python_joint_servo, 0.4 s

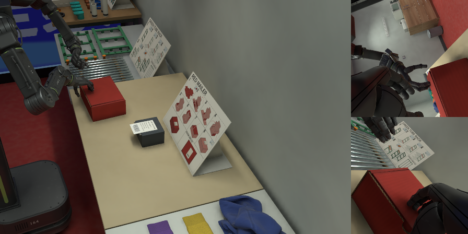R joints 14 44 -65 121 -11 -58 64, 389 -97 99, 17 6 -98, 94 29 18, 56, tips 13 6 105, 17 74 105, 4 75 105, -11 74 102, -23 75 92. L joints 71 38 -130 78 -155 -57 144, 445 74 143, 49 -80 -36, 78 58 -22, 30, tips 13 -18 104, 18 -61 105, 3 -61 105, -10 -61 102, -23 -63 91. Torso joints 873. Base. Camera 28 -1821 1241, 37 71 -60, 90 -44 4
right.servo_j([0.246, 0.772, -1.131, 2.106, -0.188, -1.005, 1.110])
right.gripper.move(0.056)
right.move_thumb(0.013, 0.006, 0.105)
right.move_index(0.017, 0.074, 0.105)
right.move_middle(0.004, 0.075, 0.105)
right.move_ring(-0.011, 0.074, 0.102)
right.move_little(-0.023, 0.075, 0.092)
left.servo_j([1.238, 0.666, -2.264, 1.363, -2.707, -0.995, 2.510])
left.gripper.move(0.030)
left.move_thumb(0.013, -0.018, 0.104)
left.move_index(0.018, -0.061, 0.105)
left.move_middle(0.003, -0.061, 0.105)
left.move_ring(-0.010, -0.061, 0.102)
left.move_little(-0.023, -0.063, 0.091)
torso.move(0.873)
base.move(0.000, 0.000, 0.000)

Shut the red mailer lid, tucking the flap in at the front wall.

right.servo_j([0.241, 0.767, -1.133, 2.083, -0.193, -0.991, 1.111])
right.move_thumb(0.013, 0.005, 0.105)
right.move_index(0.018, 0.073, 0.105)
right.move_middle(0.004, 0.072, 0.105)
right.move_ring(-0.010, 0.074, 0.102)
right.move_little(-0.023, 0.076, 0.092)
left.servo_j([1.304, 0.744, -2.298, 1.429, -2.733, -1.021, 2.531])
left.move_thumb(0.013, -0.017, 0.104)
